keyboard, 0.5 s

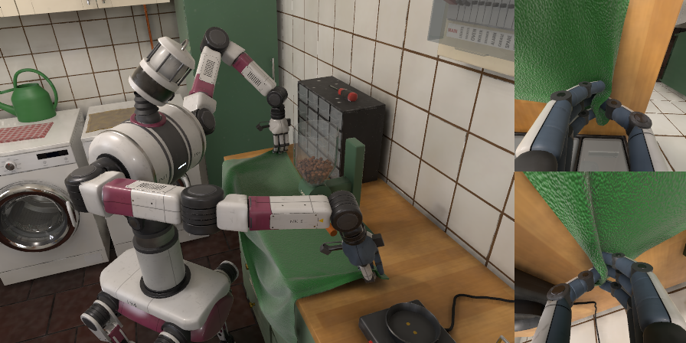R 253 724 728, 37 92 10, 12 -15 98, 1, tips 0 -6 142, 23 7 145, 0 13 147, -23 3 144. L 52 725 1481, 0 100 0, -27 0 96, 1, tips 0 5 143, 23 -3 144, 0 -14 147, -23 -6 145. Camera 1640, -3 49 87, 100 6 0

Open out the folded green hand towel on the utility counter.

R> a1 f3 s7 z10 thumb 0 -17 6 index 0 11 2 middle 0 12 2 ring 0 12 3 L> x1
